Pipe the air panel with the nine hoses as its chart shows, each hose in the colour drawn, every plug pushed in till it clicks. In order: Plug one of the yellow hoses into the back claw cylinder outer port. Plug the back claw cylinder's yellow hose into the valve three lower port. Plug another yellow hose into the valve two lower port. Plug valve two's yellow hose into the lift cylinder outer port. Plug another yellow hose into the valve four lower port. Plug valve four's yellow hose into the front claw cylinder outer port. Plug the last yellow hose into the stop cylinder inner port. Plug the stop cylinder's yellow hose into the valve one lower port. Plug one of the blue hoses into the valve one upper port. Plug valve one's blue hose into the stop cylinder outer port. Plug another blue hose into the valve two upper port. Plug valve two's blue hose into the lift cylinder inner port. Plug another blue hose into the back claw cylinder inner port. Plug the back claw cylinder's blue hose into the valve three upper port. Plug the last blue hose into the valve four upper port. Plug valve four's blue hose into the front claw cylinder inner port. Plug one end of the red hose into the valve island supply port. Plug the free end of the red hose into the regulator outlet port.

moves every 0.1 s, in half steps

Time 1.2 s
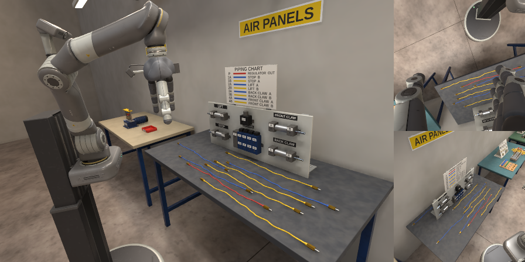C518 R469536426500600500480500598152t500408676i530590678m500590678r470590678e377497444

hold
B500500504
B500500514
B500500528
R501500504 B500500541
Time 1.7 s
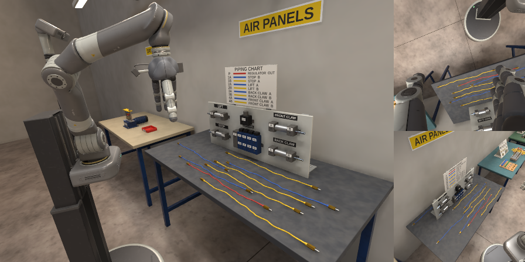C518 R473536433500600500474500597152t500408676i530590678m500590678r470590678e379497445

B500500553
B500500562
R501500502 B500500568
B500500571
B500500572
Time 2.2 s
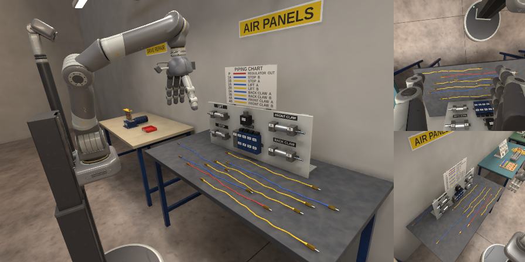C518 R483536468500600500451500587152t500408676i530590678m500590678r470590678e389497455

B500500570
B500500566
B500500559
B500500549
B500500537
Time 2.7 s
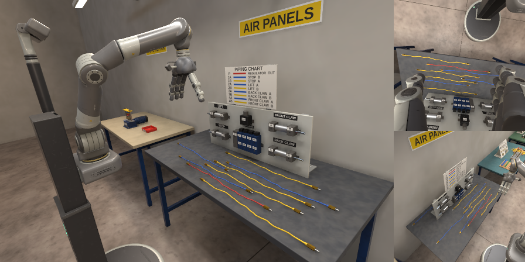C518 R485536499500600500432500574152t500408676i530590678m500590678r470590678e396497467

B500500524
B500500510
R501498496 B505500501
B514500499
B524500499
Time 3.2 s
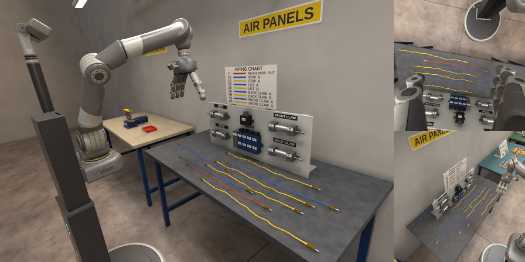C518 R487536505500600500430500572152t500408676i530590678m500590678r470590678e399497471

B534500499
R501502504 B543500499
B550500499
B556500499
B561500499
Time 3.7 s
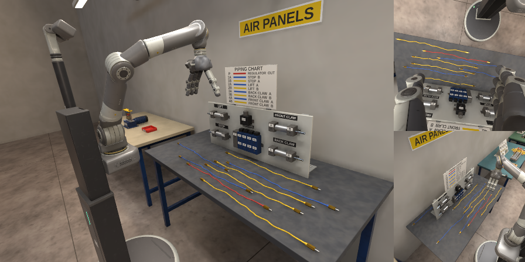C518 R507536524500600500431500572152t500408676i530590678m500590678r470590678e417497488

B565500499
B566500499
B565500499
B562500500
B559500500
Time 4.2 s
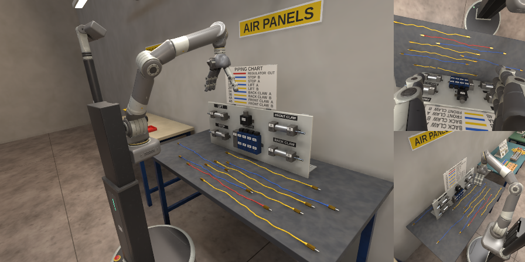C518 R533536549500600500431500572152t500408676i530590678m500590678r470590678e443497512

B554500499
B546500499
B538500500
B529500500
B519500500
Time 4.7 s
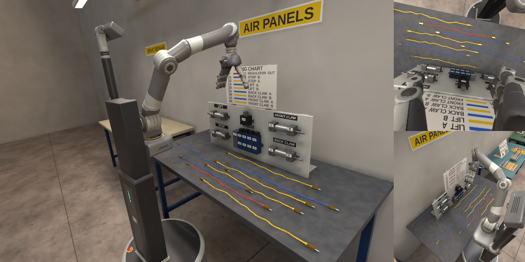C518 R549536564500600500431500572152t500408676i530590678m500590678r470590678e460497529

B509500500
hold
hold
hold
hold
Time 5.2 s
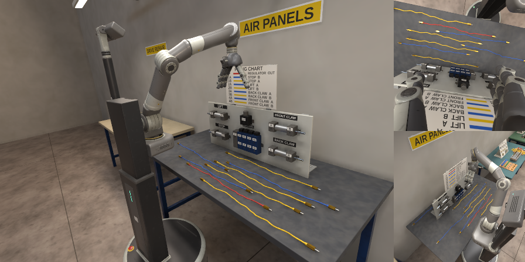C518 R549536564500600500431500572152t500408676i530590678m500590678r470590678e461497530

R494518487507498494500e472496475
R486536475516496489500e450502442
R483534471517496487500e455518425
R491524482512496490500e473524437
R495516491508498493500e485520454
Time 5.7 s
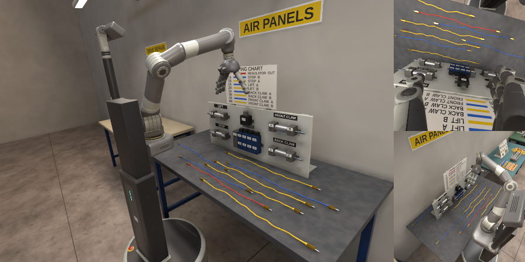C518 R547544560509599511428499570152t500408676i530590678m500590678r470590678e453499517

R495512497507498496500e498530451
R490514495507496496500e521558429
R495514489508496493500e536584417
R499510488508498493500e533584428
R497510490508500493500e519560451
